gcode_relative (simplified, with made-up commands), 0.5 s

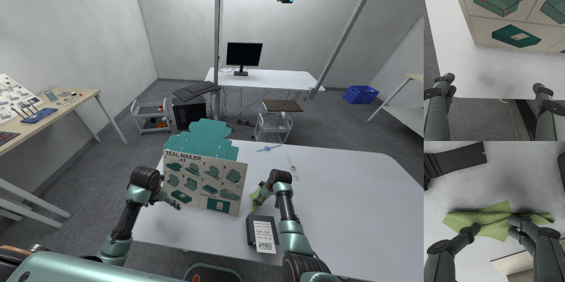R 519 -192 19, 7 15 -99, -89 45 0, 45, tips 0 -32 146, 12 30 146, -12 31 147. L 352 276 134, 0 0 -100, 0 -100 0, 126, tips 0 75 145, 12 -74 147, -12 -74 147. Base. Head 9 44. Camera 132 14 792, 71 11 -70, 16 -99 0

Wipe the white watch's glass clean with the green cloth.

T1 G91 G1 X-0.1 Y-0.4 Z-0.5 A0.0 B0.0 C0.0 S34.4
T1 M100 (thumb) 0.0 7.2 0.0
T1 M100 (index) 0.0 -4.4 0.1
T1 M100 (middle) 0.0 -4.8 -0.1
